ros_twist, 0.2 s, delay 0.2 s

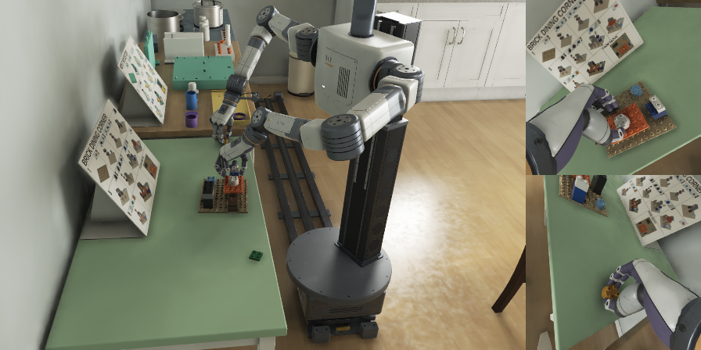R 333 -399 20, 0 0 -100, 93 37 0, 24, tips 15 28 124, 24 66 125, 6 67 125, -10 43 56, -22 42 51. L 491 -57 97, -3 -3 -100, -86 51 1, 41, tips 15 -19 124, 23 -75 125, 7 -75 126, -10 -40 66, -21 -39 60. Base. Camera 1144 1085 918, -47 -70 -53, -84 55 3

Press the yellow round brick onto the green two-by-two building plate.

right_twist: {linear: {x: 0.000, y: 0.000, z: 0.000}, angular: {x: 0.00, y: 0.00, z: 0.00}}
right_gripper: {position: 0.009}
right_thumb: {thumb_x: 0.000, thumb_y: 0.000, thumb_z: 0.000}
right_index: {index_x: 0.000, index_y: 0.000, index_z: 0.000}
right_middle: {middle_x: 0.000, middle_y: 0.000, middle_z: 0.000}
right_ring: {ring_x: 0.000, ring_y: 0.000, ring_z: 0.000}
right_little: {little_x: 0.000, little_y: 0.000, little_z: 0.000}
left_twist: {linear: {x: 0.000, y: 0.000, z: 0.000}, angular: {x: 0.00, y: 0.00, z: 0.00}}
left_gripper: {position: 0.043}
left_thumb: {thumb_x: 0.001, thumb_y: 0.013, thumb_z: 0.004}
left_index: {index_x: 0.000, index_y: -0.024, index_z: 0.005}
left_middle: {middle_x: -0.005, middle_y: 0.020, middle_z: -0.010}
left_ring: {ring_x: 0.000, ring_y: 0.000, ring_z: 0.000}
left_little: {little_x: 0.000, little_y: 0.000, little_z: 0.000}
cmd_vel: {linear: {x: 0.000, y: 0.000}, angular: {z: 0.00}}
